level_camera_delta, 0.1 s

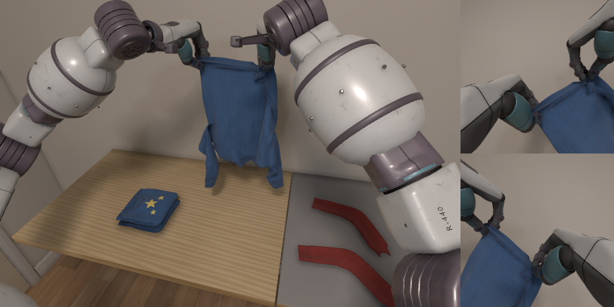R 84 198 705, -1 85 53, 1 -53 85, 0, tips 19 54 151, 30 68 154, 5 68 155. L -89 200 752, 28 82 50, -40 57 -72, 0, tips 20 -52 151, 28 -69 154, 5 -66 152. Camera 752, -2 56 83, 100 4 0

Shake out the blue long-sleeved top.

R504422518500500500501t508530485i499477489m502487493 L504422518500500500500t506469485i501524489m501508496
